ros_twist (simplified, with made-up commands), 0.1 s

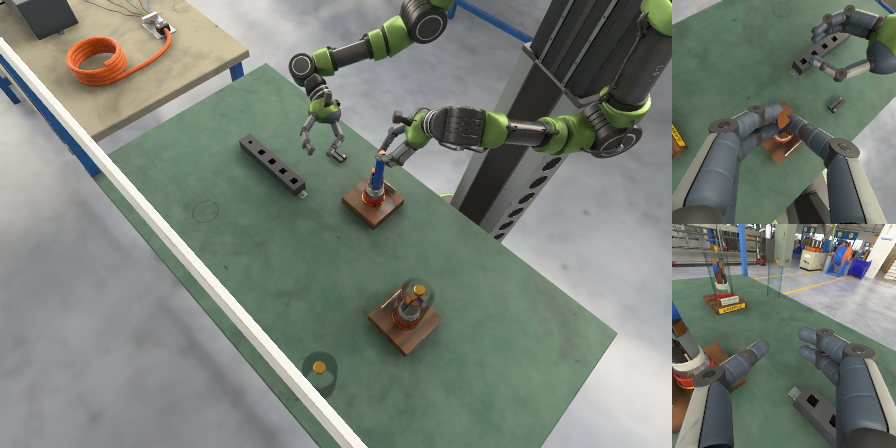R 556 -76 180, 44 86 -27, 89 -39 23, 31, tips 0 -25 145, 12 23 147, -12 24 147. L 433 38 238, 57 -24 -78, -37 -93 1, 4, tips 0 10 145, 12 -10 146, -12 -12 145. Base. Camera 813 612 1039, -21 -46 -86, -93 38 3

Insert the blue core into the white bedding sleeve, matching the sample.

right_twist: {linear: {x: 0.000, y: 0.000, z: 0.000}, angular: {x: 0.00, y: 0.00, z: 0.00}}
right_gripper: {position: 0.031}
right_thumb: {thumb_x: 0.000, thumb_y: 0.000, thumb_z: 0.000}
right_index: {index_x: 0.000, index_y: 0.000, index_z: 0.000}
right_middle: {middle_x: 0.000, middle_y: 0.000, middle_z: 0.000}
left_twist: {linear: {x: 0.003, y: 0.001, z: -0.063}, angular: {x: 0.00, y: 0.00, z: 0.00}}
left_gripper: {position: 0.000}
left_thumb: {thumb_x: 0.000, thumb_y: 0.000, thumb_z: 0.000}
left_index: {index_x: 0.000, index_y: 0.000, index_z: 0.000}
left_middle: {middle_x: 0.000, middle_y: 0.000, middle_z: 0.000}
cmd_vel: {linear: {x: 0.000, y: 0.000}, angular: {z: 0.00}}
